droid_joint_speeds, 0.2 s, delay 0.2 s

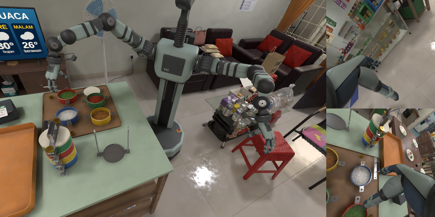R joints 144 37 -11 64 15 -51 -48, 527 -524 232, -27 0 -96, 96 -2 -27, 81, tips 13 -11 103, 20 89 104, 5 90 105, -8 34 55. L joints 129 64 61 79 75 16 -41, 541 518 226, 5 3 -100, -76 -65 -5, 81, tips 13 10 103, 18 -89 104, 3 -89 105, -11 -90 102. Torso joints 677. Base. Camera 1126 105 810, -74 -8 -67, -24 96 15

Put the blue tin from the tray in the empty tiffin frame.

[0.02, 0.00, -0.01, 0.01, 0.00, 0.01, 0.00, 0.00, 0.000, 0.000, 0.000, 0.000, 0.000, 0.000, 0.000, 0.000, 0.000, 0.000, 0.000, 0.000, 0.01, 0.01, 0.00, 0.02, 0.01, 0.01, 0.00, 0.00, 0.000, 0.000, 0.000, 0.000, 0.000, 0.000, 0.000, 0.000, 0.000, 0.000, 0.000, 0.000, 0.000, 0.147, 0.108, 0.00]
